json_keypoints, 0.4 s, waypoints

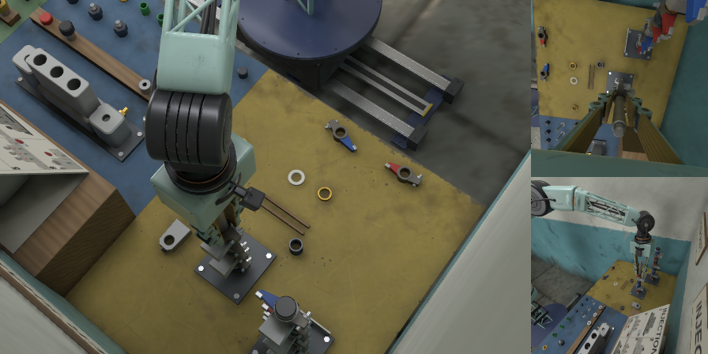R 940 540 231, 0 -2 -100, 100 2 0, 30. Camera 1136 862 1223, -28 -29 -91, -62 78 -6
{"arm": {"points": [939.5, 542.3, 350.6, 914.7, 540.1, 230.6, 964.9, 540.8, 230.7]}}

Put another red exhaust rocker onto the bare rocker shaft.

{"arm": {"points": [939.7, 543.4, 339.6, 907.6, 540.0, 219.6, 972.1, 541.0, 219.7]}}
